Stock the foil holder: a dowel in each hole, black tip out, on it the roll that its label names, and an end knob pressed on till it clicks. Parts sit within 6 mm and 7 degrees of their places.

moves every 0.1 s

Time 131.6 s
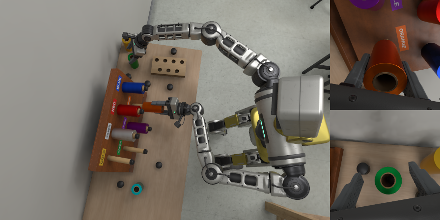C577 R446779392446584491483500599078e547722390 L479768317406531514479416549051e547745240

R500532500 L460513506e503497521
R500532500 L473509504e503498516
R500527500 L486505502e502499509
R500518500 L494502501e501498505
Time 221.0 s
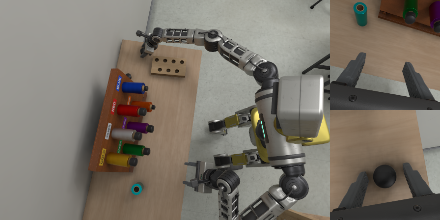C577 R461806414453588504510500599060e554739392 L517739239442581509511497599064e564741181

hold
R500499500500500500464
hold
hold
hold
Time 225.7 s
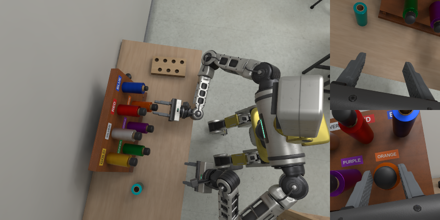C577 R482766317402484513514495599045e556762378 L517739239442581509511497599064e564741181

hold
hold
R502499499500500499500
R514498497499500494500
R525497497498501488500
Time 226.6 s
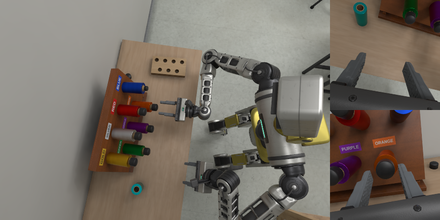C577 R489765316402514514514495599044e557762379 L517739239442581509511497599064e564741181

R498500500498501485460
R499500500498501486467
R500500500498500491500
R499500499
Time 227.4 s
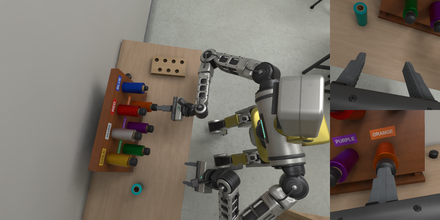C577 R486766316406531514513495599000e554760378 L518739239442581509511497599064e564741181

R485505504
R482507505
hold
R486506507501502499500
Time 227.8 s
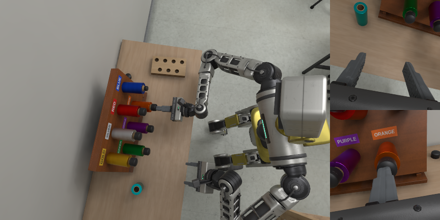C577 R486766315406530513512496599000e554760378 L518739239441580509511497599064e564741181

R500501505e499498501
R514497502e500499501
R515495498
hold
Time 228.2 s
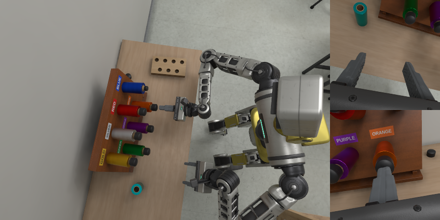C577 R490765316406531515514495599000e553760378 L517739239442581509511497599064e564741181

hold
hold
R503500504500499499500
R505501510500499497540
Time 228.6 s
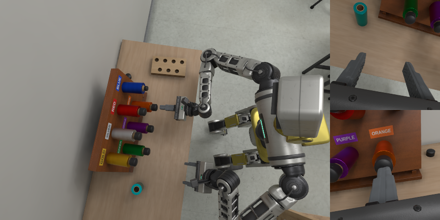C577 R491765317406532514513495599000e554759379 L517739239442581509511497599064e564741181

R505503523500498493540
R504505534499496490540
R499507541499495488527
R492509543499495487500e525464541
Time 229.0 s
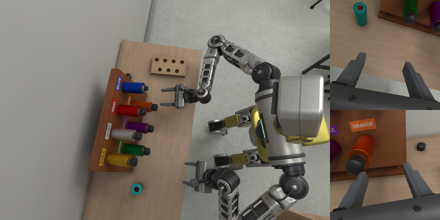C577 R491767332412547508506494600060e562751393 L517739239442581509511497599064e564741181

R482511542499495488500
R474512540499496490500
R470513538499496490500
R468513538499496491500
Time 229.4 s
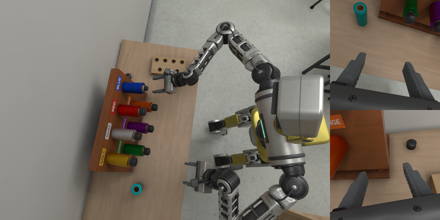C577 R479773349420560502499495600060e569739403 L517739239442581509511497599064e564741181

R468514537500497491500
R467514536500497491500
R465515531499496490500
R463517527499496490500
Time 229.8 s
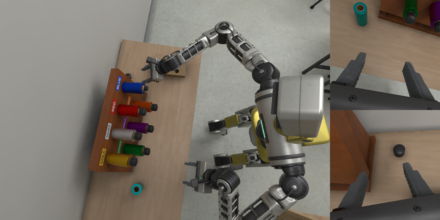C577 R464779364429571497493497600060e566738402 L517739239442581509511497599064e564741181

R461520521500496490500
R460522516500496489500
R463521512500496490500
R468518509500496491500
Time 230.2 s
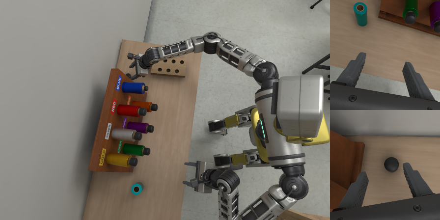C577 R447788371441580493486499599060e552741390 L517739239442581509511497599064e564741181

R475515506500497493500
R482511504500498495500
R490507502
hold
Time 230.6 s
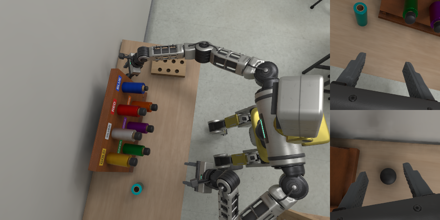C577 R440792373446584491484500599060e542740378 L517739239442581509511497599064e564741181

hold
hold
R500502500
R500509500
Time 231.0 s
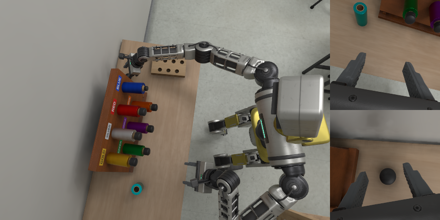C577 R440792373446584491484500599060e542740377 L517739239442581509511497599064e564741181

R500518500
R500527500500500499500
R499531499
R500524499
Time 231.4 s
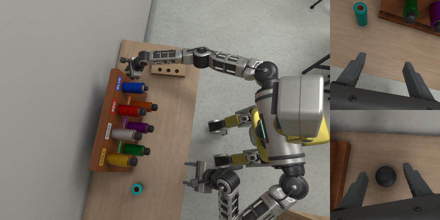C577 R440804372447584491484500599060e540743372 L517739239442581509511497599064e564741181

R501514500
R500505501
R500502500
hold
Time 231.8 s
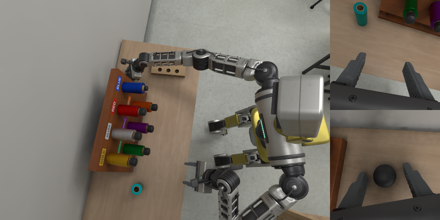C577 R440806372447584491484500599060e540744370 L517739239442581509511497599064e564741181

R500500500500500500464
hold
hold
hold
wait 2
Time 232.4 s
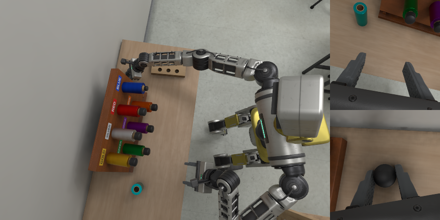C577 R440806373447584491484500599035e540744370 L517739239442581509511497599064e564741181

R500493500
R502486500500500501500
R507479499501499504500e516497530
R512474497502499506500e523496538
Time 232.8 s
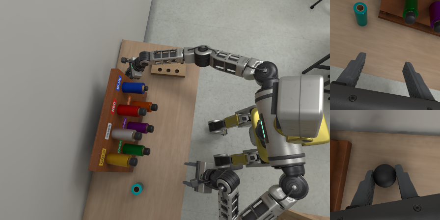C577 R441800372444583492484499599035e543744377 L517739239442581509511497599064e564741181

R518472495503498508500e528495540
R523471493503498511500
R526469491503497513500
R530465489504496516500
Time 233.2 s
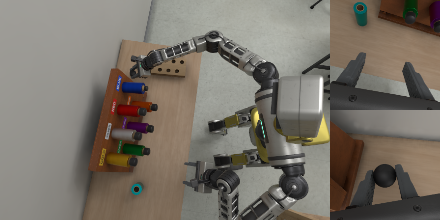C577 R449790371434575494482492598035e557741394 L517739239442581509511497599064e564741181

R533462488505496517500
R534461484505496518500
R532462481505496518500
R528464476505496518500
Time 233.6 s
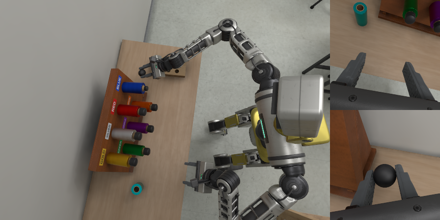C577 R465771364415553495481478596035e572735406 L517739239442581509511497599064e564741181

R525465473505496519500
R525465471505496519500
R525466471505496518500
R524466471505497518500
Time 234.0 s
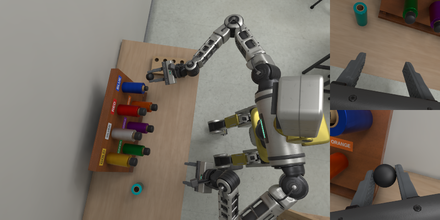C577 R477756352404529493483466592035e578734409 L517739239442581509511497599064e564741181

R523466471505497519500
R518468470506497519500
R513470470506497518500
R507473471505497517500e488518490
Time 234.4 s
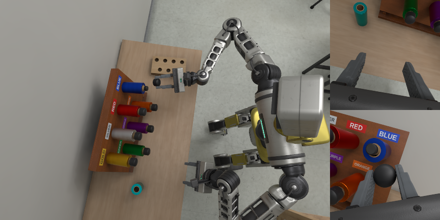C577 R485742339401502490490455588035e577739407 L517739239442581509511497599064e564741181

R502477473505496516500e486517487
R500483479504497513500e489515489
R500490486502498508500
R500494493501499504500
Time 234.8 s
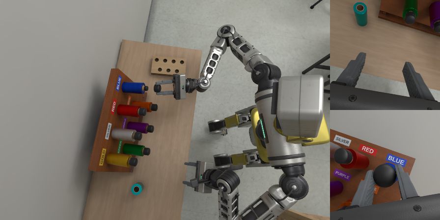C577 R486735330402484485496449586035e572745402 L517739239442581509511497599064e564741181

hold
hold
R490503502
R481505503500501499500
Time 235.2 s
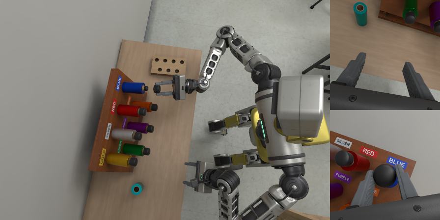C577 R484734329403483485496448585035e572746401 L517739239442581509511497599064e564741181

R477506503
R479507503500501499500
R484505503
R489503502
